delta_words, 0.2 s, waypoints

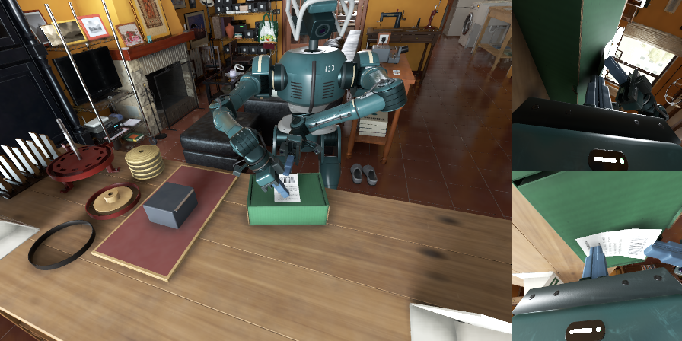R 55 504 568, 51 86 -2, 4 0 100, 0. L 70 500 660, -33 34 -88, -4 -94 -35, 0. Base. Camera 1450, -4 59 81, 100 6 0

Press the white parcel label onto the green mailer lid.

R down 8 tipaway 0 open 1 L right 0 open 16 B500500500
